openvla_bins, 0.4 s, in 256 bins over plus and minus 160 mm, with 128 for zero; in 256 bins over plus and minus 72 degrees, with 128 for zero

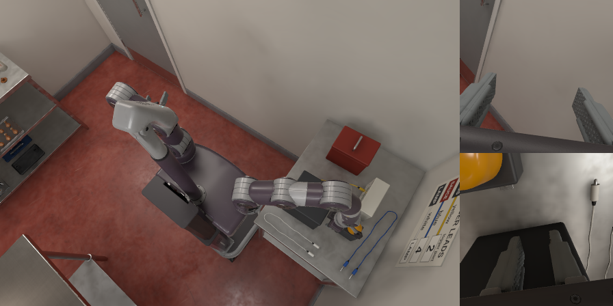R 473 323 1261, 0 33 94, -59 76 -27, 33. L -367 -283 1363, 14 -78 60, 93 -11 -36, 94. Base. Camera 1451, -10 -40 -91

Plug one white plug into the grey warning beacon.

100 190 125 121 138 126 90 128 128 128 128 128 128 255 128 128 128
